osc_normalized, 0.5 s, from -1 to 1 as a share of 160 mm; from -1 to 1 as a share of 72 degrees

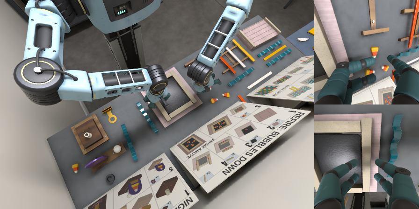R 410 -82 65, 0 1 -100, 0 -100 -1, 35, tips 19 -25 131, 19 26 132, -19 25 131, -19 -25 131. L 478 145 61, 6 38 -93, 14 91 38, 27, tips 18 52 131, 19 9 117, -19 12 114, -19 69 126. Base. Camera 616 -210 739, -27 16 -95, 55 84 -1

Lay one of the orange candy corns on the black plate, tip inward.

[0.017, -0.547, 0.377, 0.073, -0.018, -0.056, 0.36, 0.000, 0.000, 0.000, 0.000, 0.000, 0.000, 0.000, 0.000, 0.000, 0.000, 0.000, 0.000, 0.001, 0.001, -0.034, 0.000, 0.000, 0.000, 0.51, 0.000, 0.000, 0.000, 0.000, 0.000, 0.000, 0.000, 0.035, -0.038, 0.000, 0.028, -0.007, 0.000, 0.000, 0.000]
